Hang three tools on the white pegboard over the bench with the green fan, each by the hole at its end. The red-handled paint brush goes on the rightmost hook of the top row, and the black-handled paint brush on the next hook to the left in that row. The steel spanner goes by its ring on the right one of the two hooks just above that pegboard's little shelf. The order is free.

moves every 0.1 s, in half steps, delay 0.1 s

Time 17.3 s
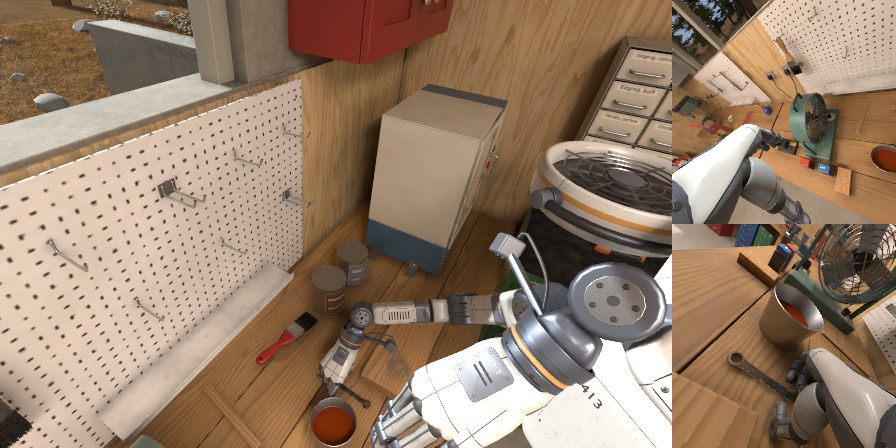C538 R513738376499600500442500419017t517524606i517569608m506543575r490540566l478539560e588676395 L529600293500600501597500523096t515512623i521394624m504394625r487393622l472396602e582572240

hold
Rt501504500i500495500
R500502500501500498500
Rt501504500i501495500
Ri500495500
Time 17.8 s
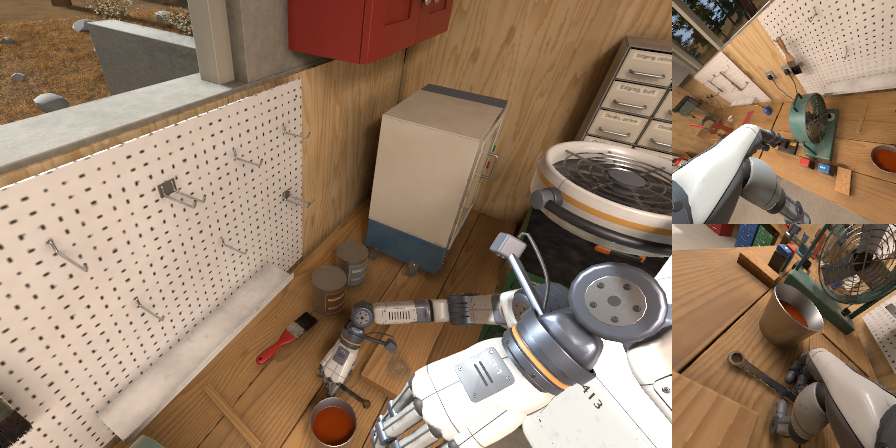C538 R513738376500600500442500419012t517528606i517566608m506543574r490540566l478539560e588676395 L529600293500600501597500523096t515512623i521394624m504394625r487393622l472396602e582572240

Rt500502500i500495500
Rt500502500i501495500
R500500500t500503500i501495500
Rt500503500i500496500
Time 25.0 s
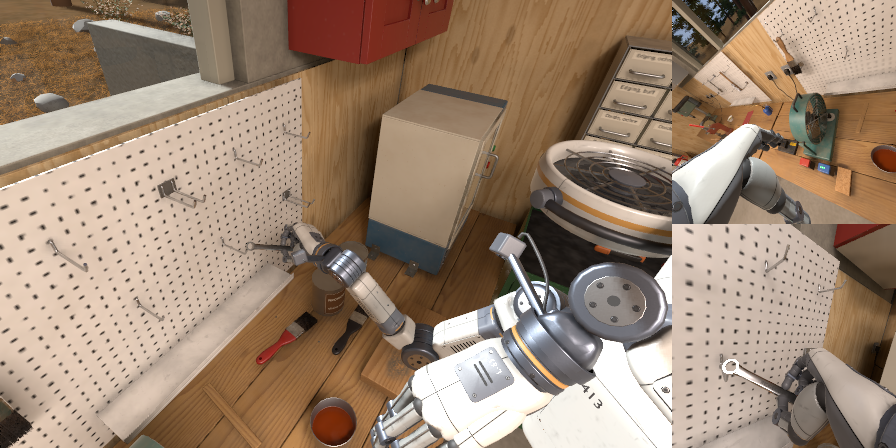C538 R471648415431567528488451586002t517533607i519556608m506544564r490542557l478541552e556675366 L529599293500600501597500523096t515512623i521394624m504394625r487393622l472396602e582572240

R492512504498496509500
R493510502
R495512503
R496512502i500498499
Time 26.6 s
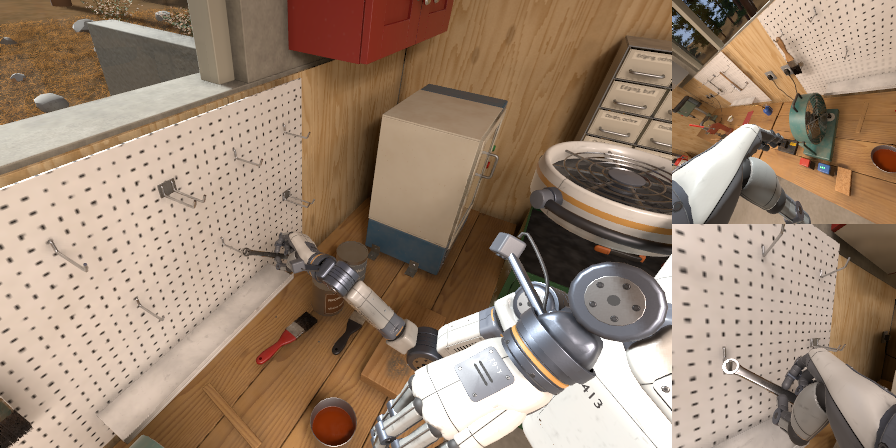C538 R468656416429564528492453588002t517534607i519556608m506544564r490542557l478541552e557677364 L529600293500600501597500523096t515512623i521394624m504394625r487393622l472396602e582572240

R498516483484520513500e494502475
R497518482484522520500e500502487
R492520481484520523500e502504494
R491520483483516525500e502502497
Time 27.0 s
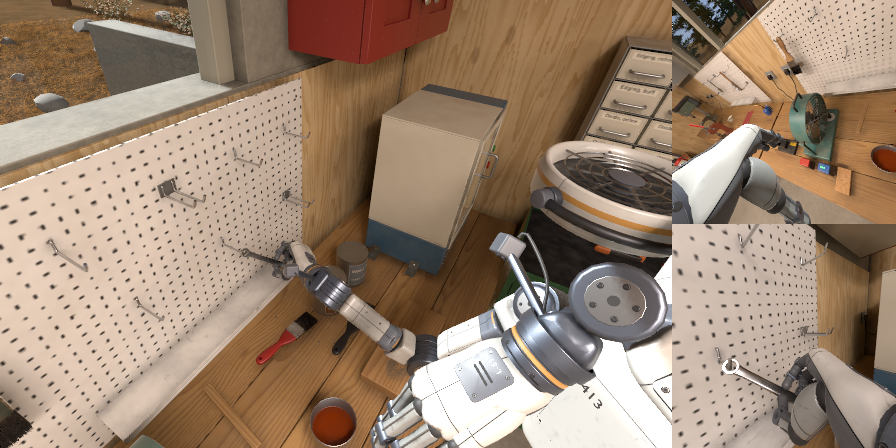C538 R466660412424556532513465593002t517534607i519556608m506544564r490542557l478541552e557677360 L529600293500600501597500523096t515512623i521394624m504394625r487393622l472396602e582572240

R490518484482514526500e501500498
R488518486480514528500e500498503
R486516486482514529500e498498503
R484516488483512527500e495498503
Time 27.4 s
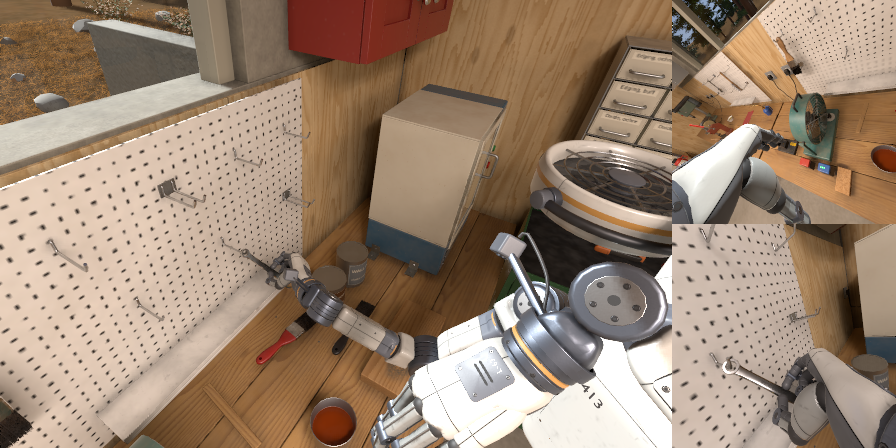C538 R464663409417545533526480594002t517534607i519556608m506544564r490542557l478541552e557677361 L529600293500600501597500523096t515512623i521394624m504394625r487393622l472396602e582572240

R482516488483510527500e494496495
R476516491486510530500e490494490
R471516495489510532500
R462514500491510531500
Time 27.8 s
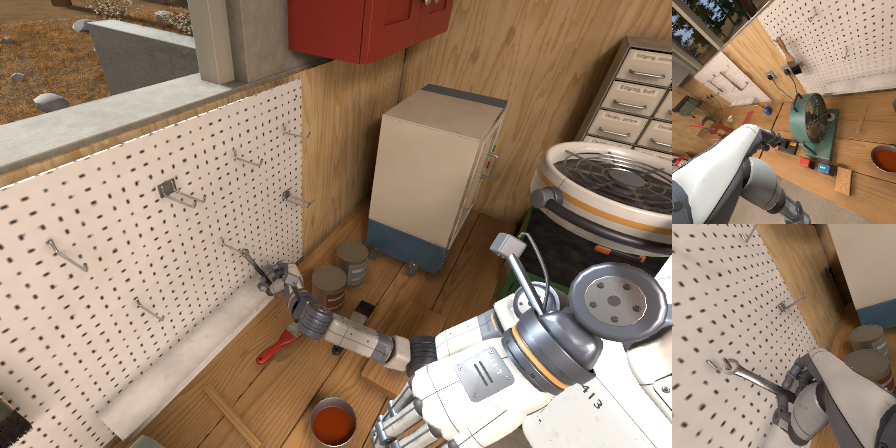C538 R458666407411530535536497593002t517534607i519556608m506544564r490542557l478541552e555676359 L529600293500600501597500523096t515512623i521394624m504394625r487393622l472396602e582572240

R457510506489510527500
R464506507491508521500
R475504506494504513500
R488502503
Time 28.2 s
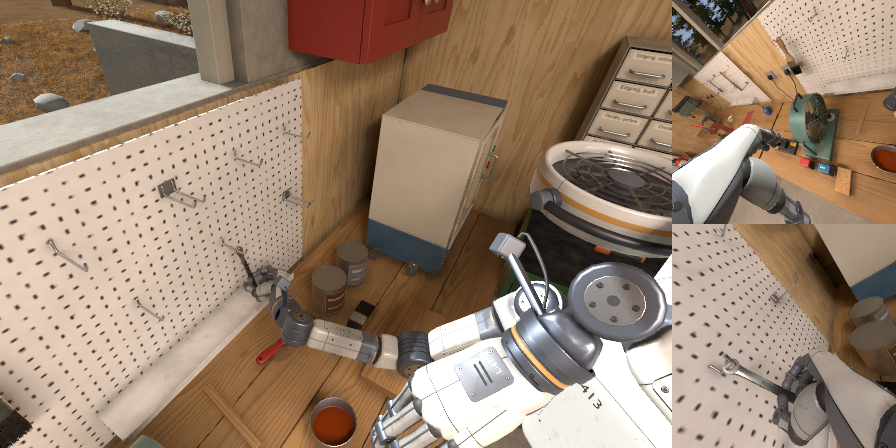C538 R450667409409518539540508591002t517534607i519556608m506544564r490542557l478541552e548670359 L529600293500600501597500523096t515512623i521394624m504394625r487393622l472396602e582572240

R496500502499500502500
hold
hold
Rt500502498i500499500
R500502500t499500500i500499500
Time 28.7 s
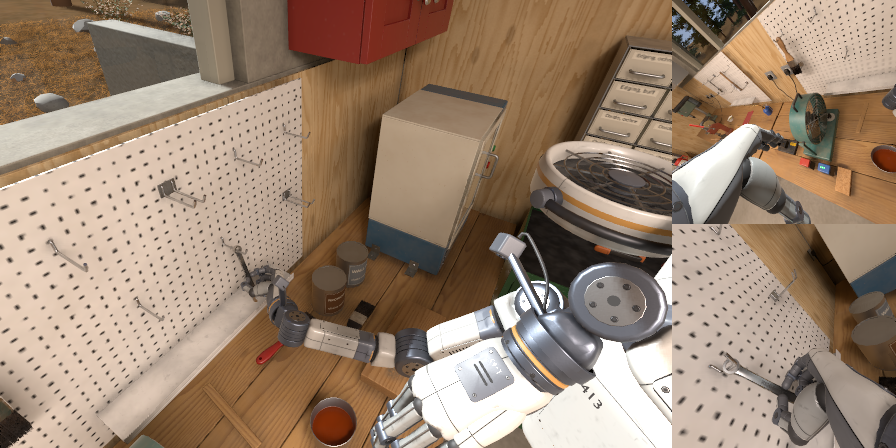C538 R450667409409517538540509591002t517534607i519556608m506544564r490542557l478541552e548669359 L529600293500600501597500523096t515512623i521394624m504394625r487393622l472396602e582572240

Rt500498500i500502500
R500502500t500495501i499504499
Rt500489499i499512499m500499503r500500502l500500501
R501502498i499513500m500499506r500498503l501498503
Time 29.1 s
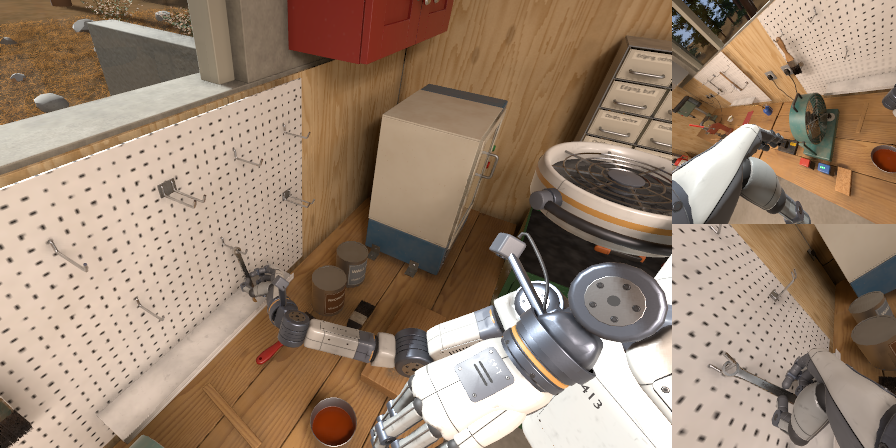C538 R450668409409517538540509591007t517530607i518560607m506544564r490542557l478541552e548669359 L529600293500600501597500523096t515512623i521394624m504394625r487393622l472396602e582572240

R504502498i499509500m500499507r500497504l501497504
R507502495m500500506r500497504l500499502
R515500491m500500504r500498503l500500502
R524498486r500500502l500500502
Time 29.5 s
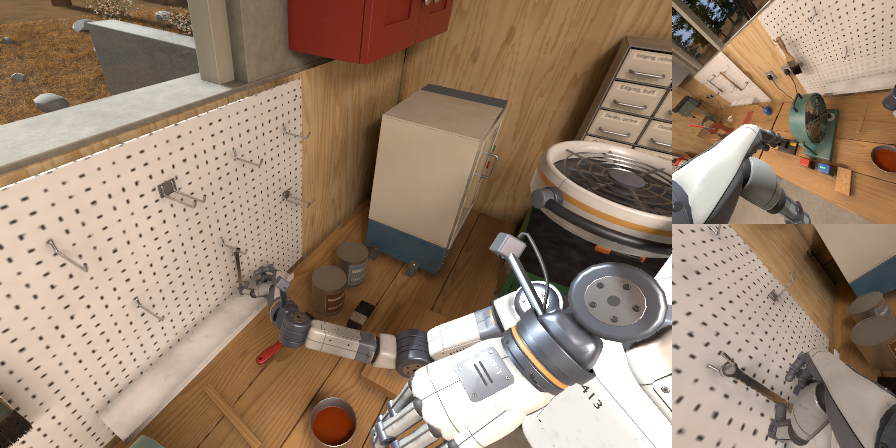C538 R451668408409517538540509591020t517522606i517571607m506543572r490539562l478539555e549671358 L529600293500600501597500523096t515512623i521394624m504394625r487393622l472396602e582572240

R540500476m500500502r500500502
R555500467l500500502
R560500463r500500502e552538496
R559500465r500501501l501500502e550532514
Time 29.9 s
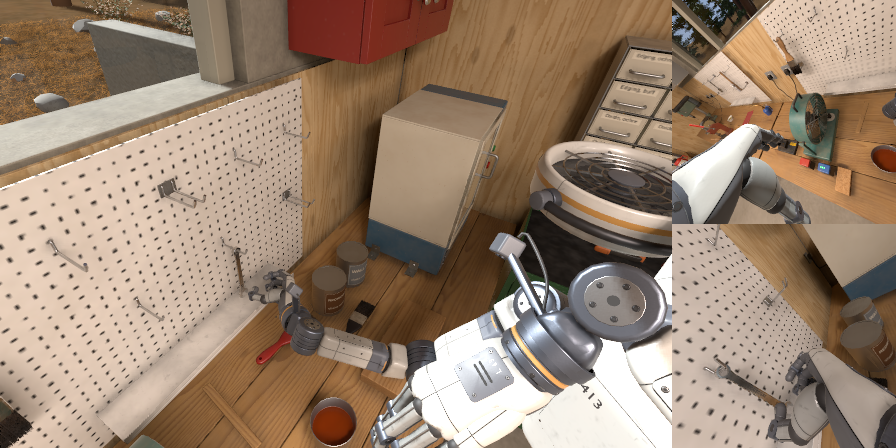C538 R461668403409518538540509591020t517522606i517571607m506543574r490539564l478539558e559679356 L529600293500600501597500523096t515512623i521394624m504394625r487393622l472396602e582572240

R544500474r500501501e536522519
R527500483r500501501e521514512
R510500490e508506506
R502500497
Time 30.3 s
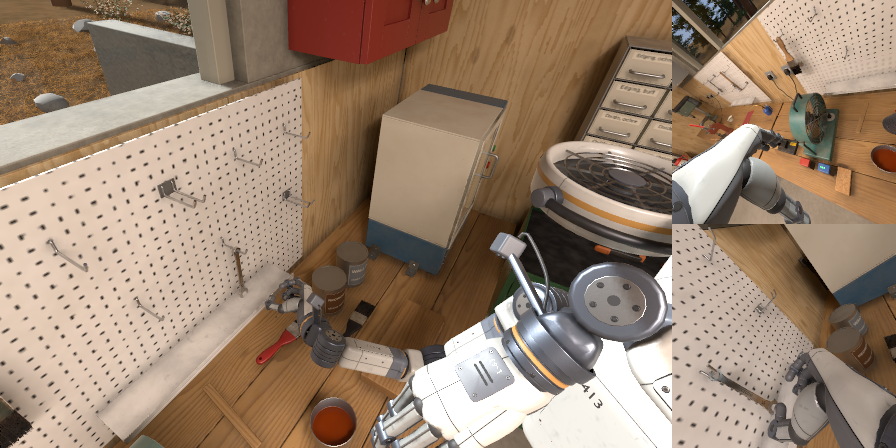C538 R469668397409518538540510591020t517522606i517571607m506543574r490540566l479539559e564682358 L529600293500600501597500524096t515512623i521394624m504394625r487393622l472396602e582572240

hold
hold
Rt500500502i500502503
Rt501495509i500508511m499501511
Rt501484517i501521517m498510532
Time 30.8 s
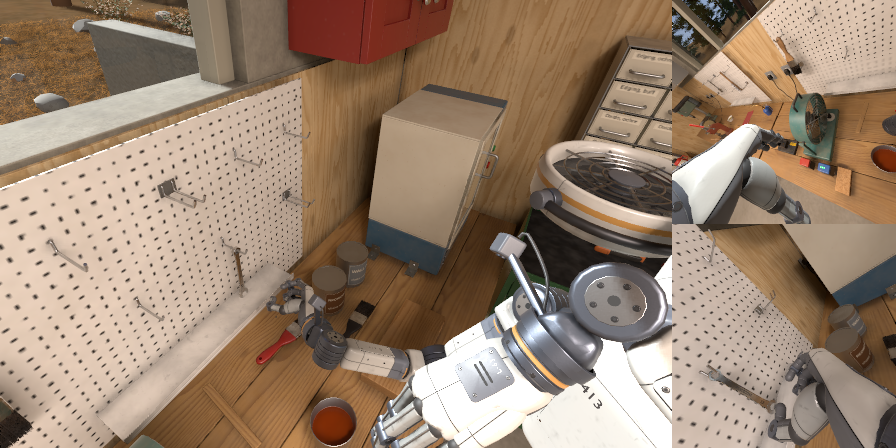C538 R469668397409517538540509591022t517521609i517574612m506543577r490540566l479539559e564682358 L529600293500600501597500523096t515512623i521394624m504394625r487393622l472396602e582572240

Rt501473515i503529513m499539546
Rt500472507i506524505m501559537
Rt498483501i506511499m502544518
Rt497493499i504503499m502525502
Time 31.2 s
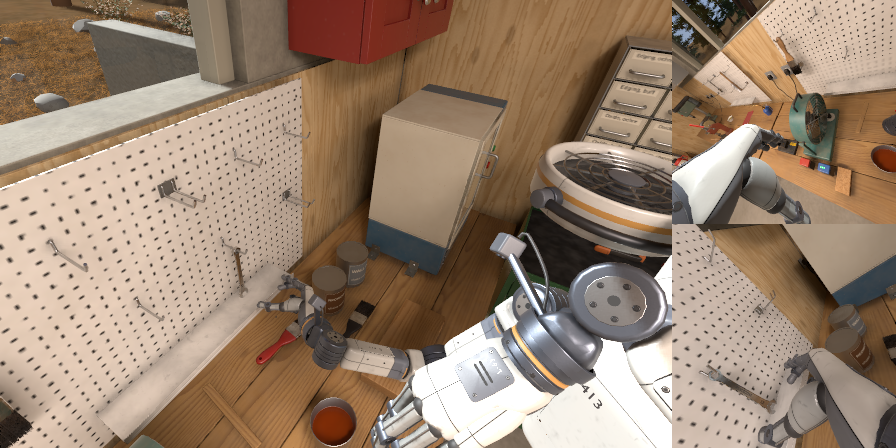C538 R469668397409517538540509591096t517490624i523603625m506597626r490540566l479539559e564682358 L529600293500600501597500523096t515512623i521394624m504394625r487393622l472396602e582572240

Rt498497499m500511499
hold
Rt499510501i500495500m500492500
R502504501500498497500t500517501i500490500m500488500
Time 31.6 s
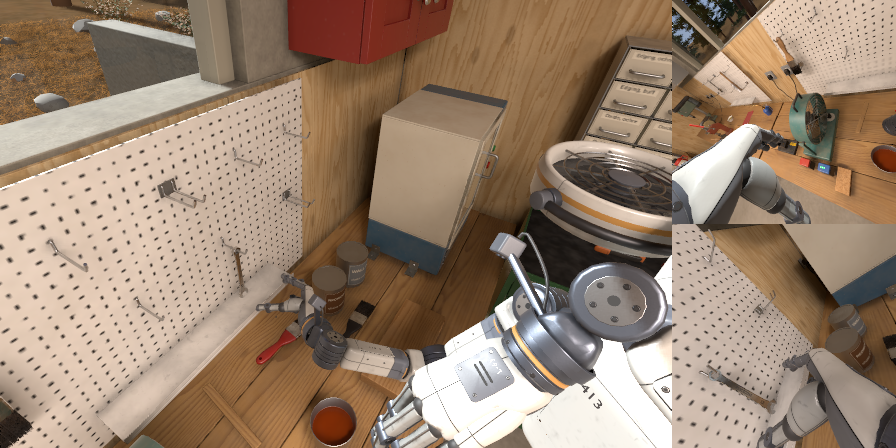C538 R469668397409518538540509591089t515494624i523598627m506600625r490540566l479539559e564682358 L529600293500600501597500523096t515512623i521394624m504394625r487393622l472396602e582572240

R503508502503494493500t500515501m500488500e509502520
R509514505506490487500t500505500m500495500
R512522507505486481500t500503500m500495500
R515528510504482475500i500497500m500495500
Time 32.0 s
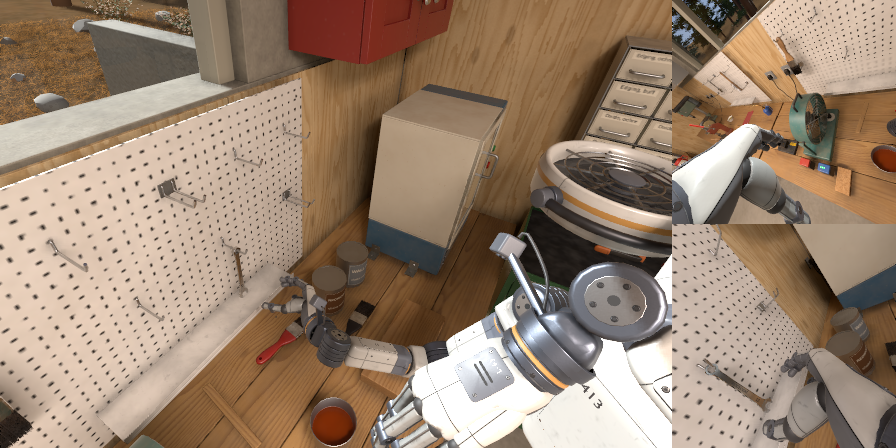C538 R471671398409525533535503594073t515504624i523592626m506591625r490540566l479539559e568683363 L529600293500600501597500523096t515512623i521394624m504394625r487393622l472396602e582572240

R517532511507478472500i500496500
R517532511508478471500t500503500i501500500m500499500
R517530511508478471500t500508500i500498500m500497500r500500499l500500499
R517530511510478472500t499500500m501500500r499500500l500500501
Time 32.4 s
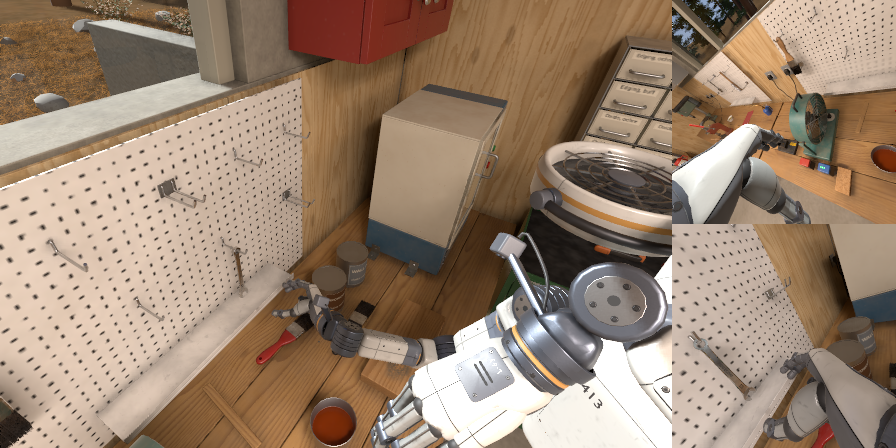C538 R474679400412543520519492598065t515509624i524590626m506587625r490540566l479539559e575685370 L529600293500600501597500523096t515512623i521394624m504394625r487393622l472396602e582572240

R517532508508478473500i500498500m500501500e529498544
R517532508507478472500t500496500m500501500r500500501l500500501
R515532510508478471500t500498500
R514532511508478471500
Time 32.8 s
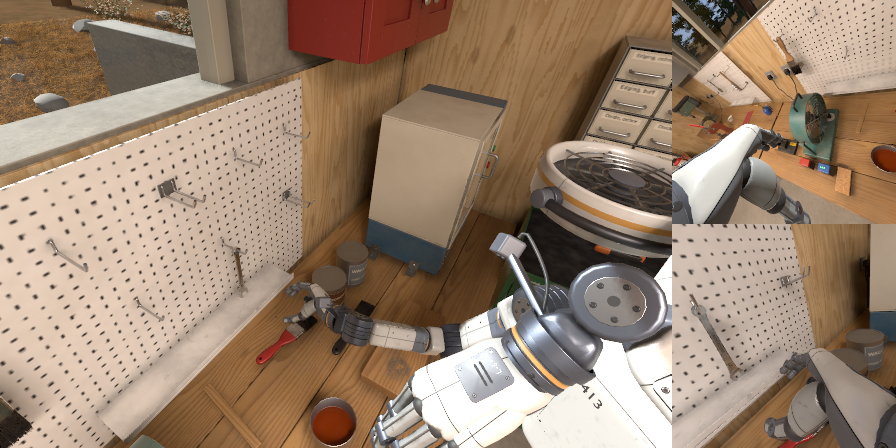C538 R479687401422562509497483598066t515507624i524588626m506588625r490540566l479539560e581684378 L529600293500600501597500523096t515512623i521394624m504394625r487393622l472396602e582572240

R515532510508480471500
R515532510508480471500
R515532510507478472500
R515532510507478472500
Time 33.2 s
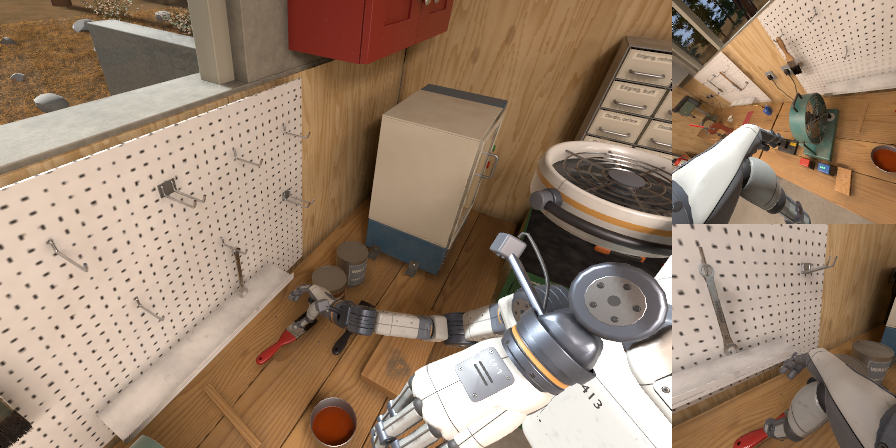C538 R482694403434575502480480596066t515506624i524588626m506588625r490540566l479539560e584681386 L529600293500600501597500523096t515512623i521394624m504394625r487393622l472396602e582572240

R514532508508478471500e509476540
R514532508508478471500
R514532508508478471500
R514532508507480472500
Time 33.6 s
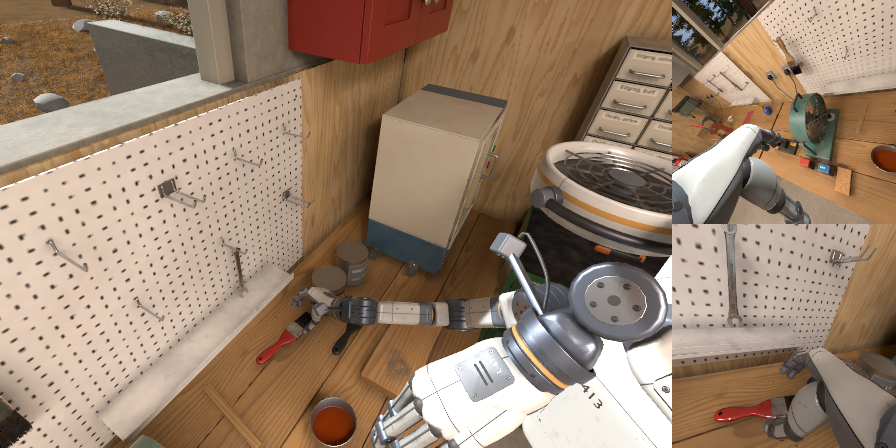C538 R486702404452588498460481590066t515506624i524588626m506587625r490540566l479539560e586677394 L529600293500600501597500523096t515512623i521394624m504394625r487393622l472396602e582572240

R514532508508480471500
R514534508508478471500
R512534507507478472500
R512534507507478472500
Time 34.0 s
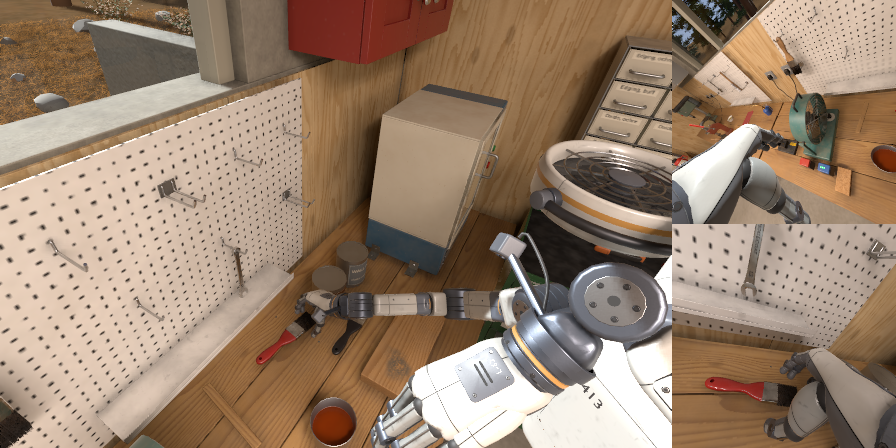C538 R489710406472596497443486581066t515506624i524588626m506587625r490540566l479539560e585672399 L529600293500600501597500523096t515512623i521394624m504394625r487393622l472396602e582572240

R512532507507478472500
R509532507508480473500
R502532510507482475500
R490530515505486481500
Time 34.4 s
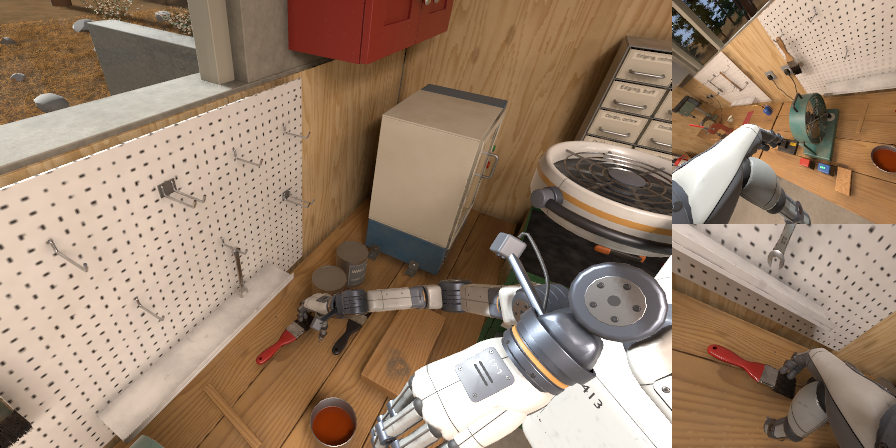C538 R492717408492600500430495571066t515506624i524588626m506587625r490540566l479539560e581669401 L529600293500600501597500524096t515512623i521394624m504394625r487393622l472396602e582572240

R477530520504490488500
R464528525502496494500
R458526527
R456522526
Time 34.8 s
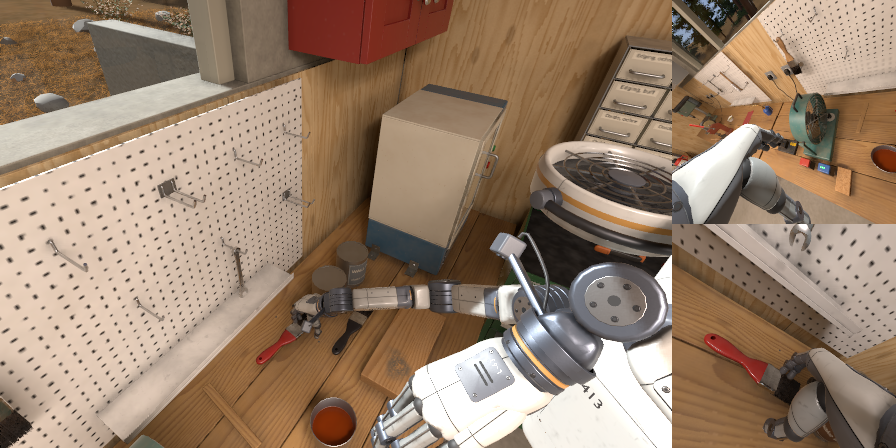C538 R485723414499600502426498568066t515506624i524588626m506587625r490540566l479539560e572668398 L529600293500600501597500524096t515512623i521394624m504394625r487393622l472396602e582572240

R463518521
R473512514
R484508507
hold
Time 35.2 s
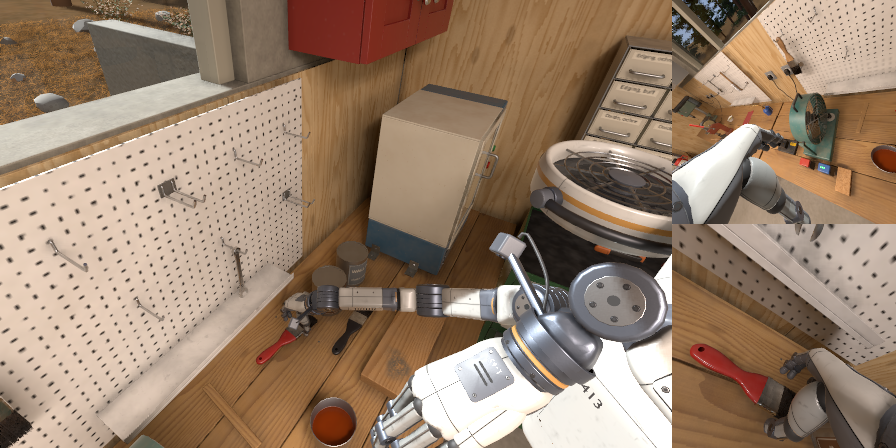C538 R479726417499600502426498568066t515506624i524588626m506587625r490540566l479539560e565667394 L529600293500600501597500523096t515512623i521394624m504394625r487393622l472396602e582572240

R499500502
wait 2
R499500502
R499504502500498500500
R500508500
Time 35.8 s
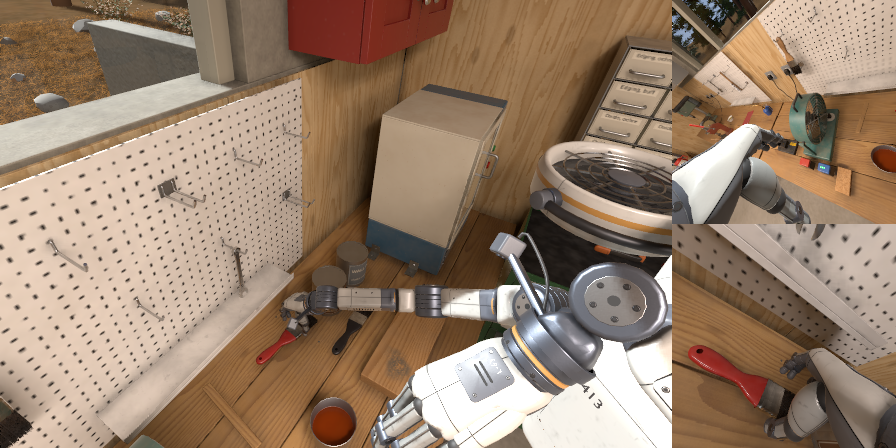C538 R479726418498600502426497568066t515506624i524588626m506587625r490540566l479539560e565667394 L529600293500600501597500523096t515512623i521394624m504394625r487393622l472396602e582572240

R500510500
R500510500
R500508500
R500510500
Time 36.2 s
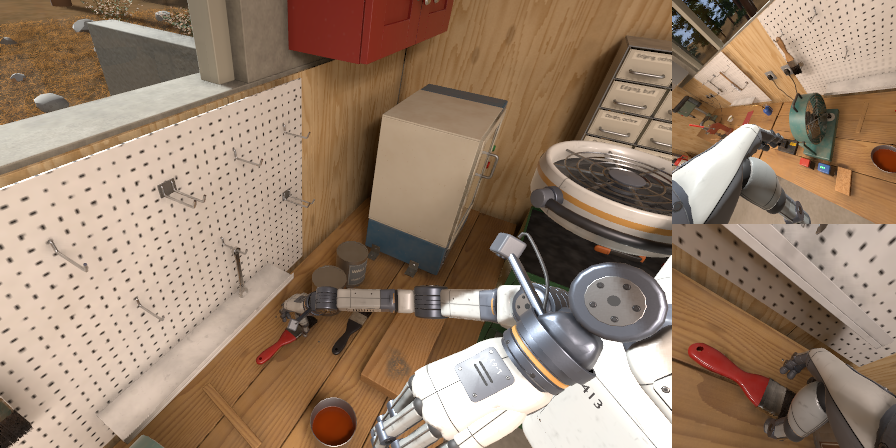C538 R479728418499600502426498567066t515506624i524588626m506587625r490540566l479539560e564667393 L529600293500600501597500523096t515512623i521394624m504394625r487393622l472396602e582572240

R500510500
R498510499
R498510499
R500510500
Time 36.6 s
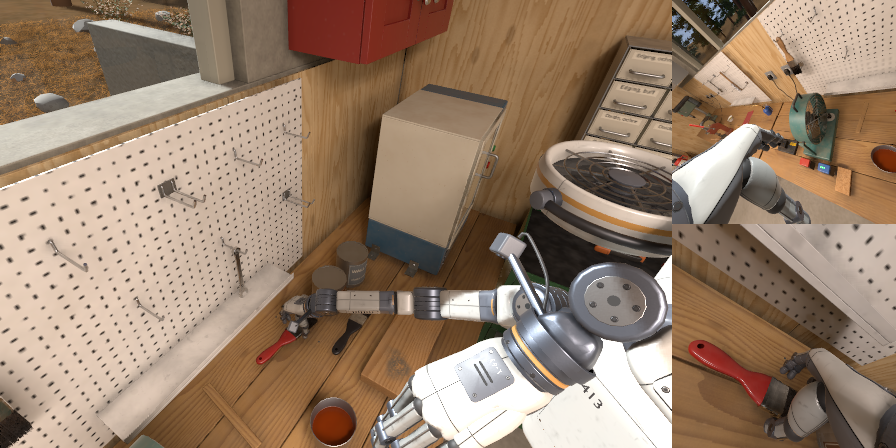C538 R479730417499600502426498567066t515506624i524588626m506587625r490540566l479539560e564668392 L529600293500600501597500523096t515512623i521394624m504394625r487393622l472396602e582572240

R499510502
R500510500
R500512500
R500514500
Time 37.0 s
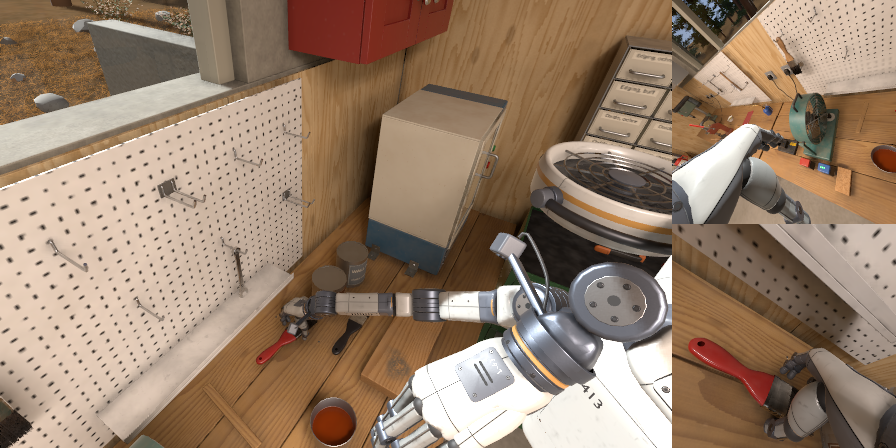C538 R479733418498600502426498567066t515506624i524588626m506587625r490540566l479539560e563668391 L529600293500600501597500523096t515512623i521394624m504394625r487393622l472396602e582572240

R500512500
R500500500
R501500498
hold
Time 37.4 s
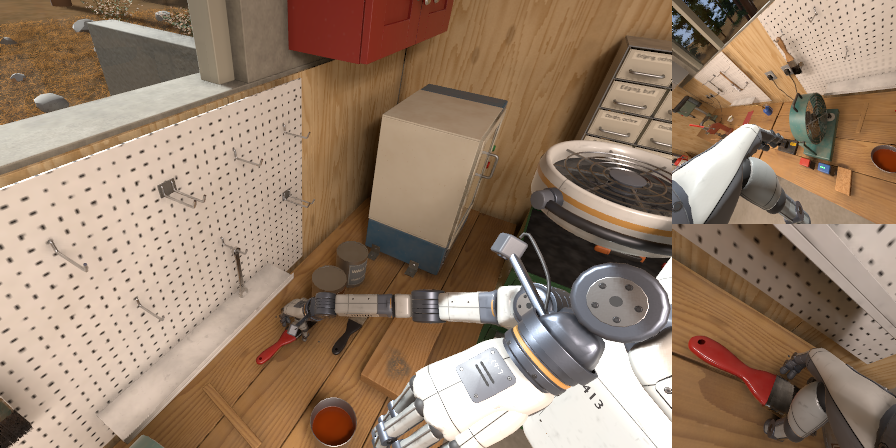C538 R478733418499600502426498567067t515506624i524588626m506587625r490540566l479539560e563668390 L529600293500600501597500523096t515512623i521394624m504394625r487393622l472396602e582572240

hold
hold
hold
Rt500503500i500498500m500496500
Rt500505500i500496500m500495500
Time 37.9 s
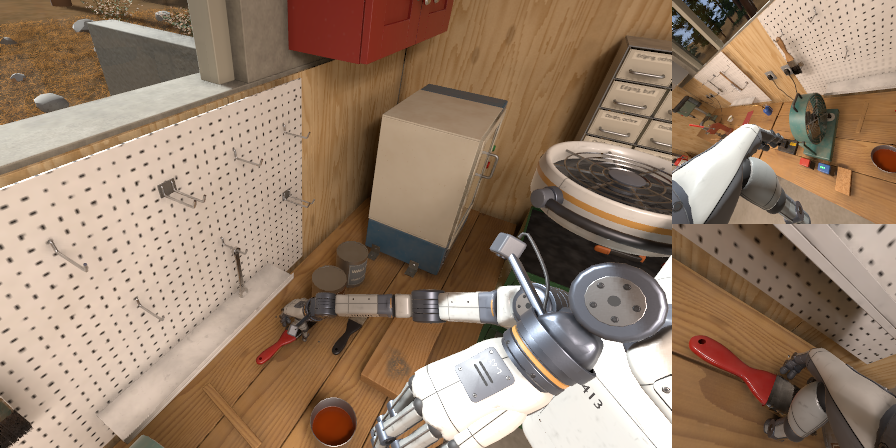C538 R478733417499600502426498567067t515506624i524588626m506587625r490540566l479539560e563668390 L529600293500600501597500524096t515512623i521394624m504394625r487393622l472396602e582572240

R502500501m500495500
Rt500505500i500496500m500495500
Rt500504500i500496500m500495500
Rt500504500i500495500m500495500
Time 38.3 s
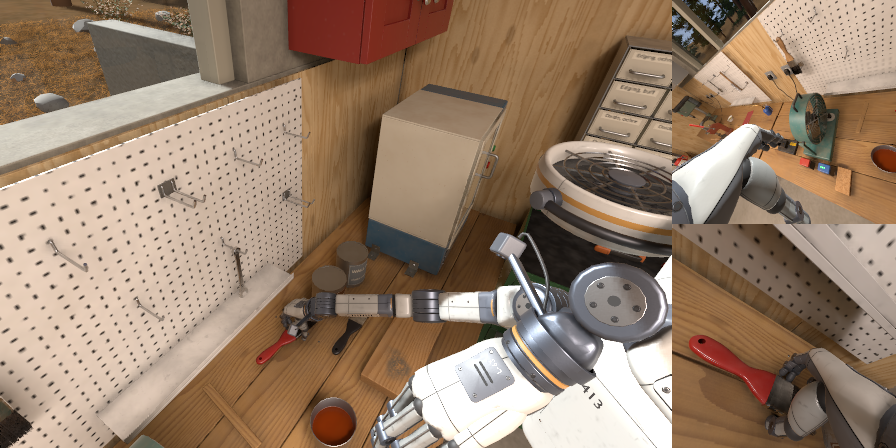C538 R479733418499600502426498567056t515511624i524583626m506581625r490540566l479539560e563668391 L529600293500600501597500523096t515512623i521394624m504394625r487393622l472396602e582572240

Rt500504500i500495500m500495500
Rt500504500i500495500m500495500
Rt500499500i500495500m500499500
Ri500494500m500501500
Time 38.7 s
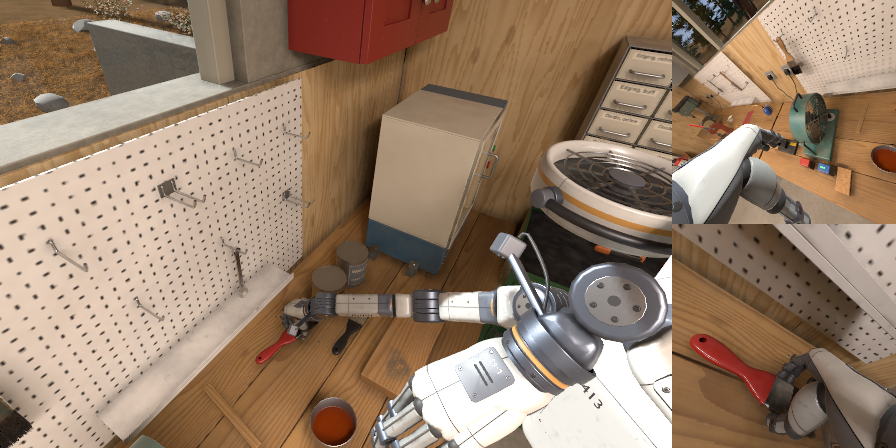C538 R479733418499600502426498567049t515513625i524577626m506576626r490540566l479539560e563668391 L529600293500600501597500523096t515512623i521394624m504394625r487393622l472396602e582572240

Rt501509499i500496499m500495499r500500499l500500499
Rt502523496i499492498m500489497r500500497l500500497
Rt503534492i498487497m500485495l501500497
Rt502533492i498485497m499485495r500500497
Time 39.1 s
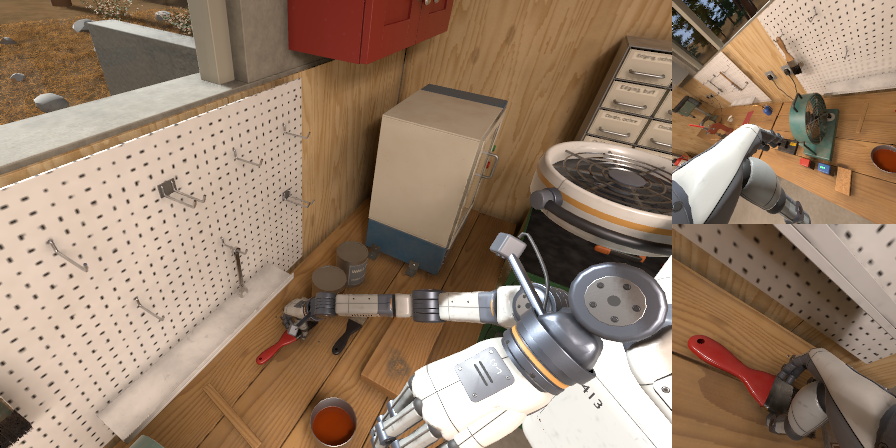C538 R479733418499600502426498567046t515514624i524575625m506575625r490540565l478539558e563668391 L529600293500600501597500523096t515512623i521394624m504394625r487393622l472396602e582572240

Rt502533492i499484497m499484495r500500497l501501497
Rr500500497
Rr500500497l500500498
Rr500500497l500500498
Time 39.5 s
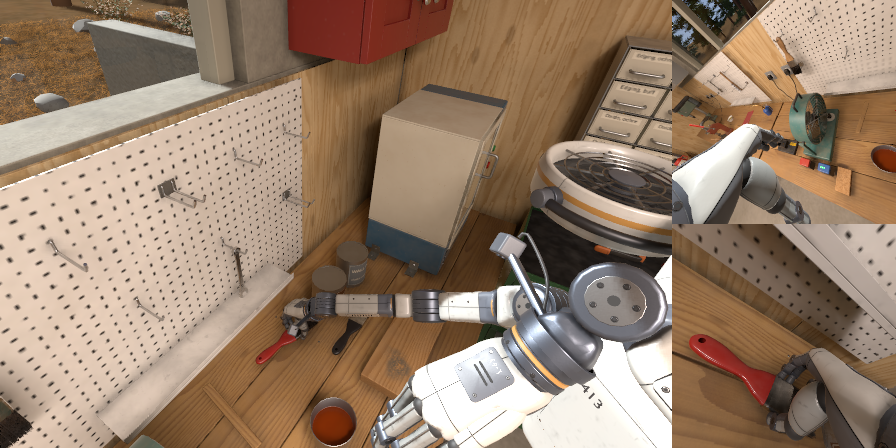C538 R479733418499600502426498567045t515515624i524575625m506575625r490540561l479540555e563668391 L529600293500600501597500523096t515512623i521394624m504394625r487393622l472396602e582572240

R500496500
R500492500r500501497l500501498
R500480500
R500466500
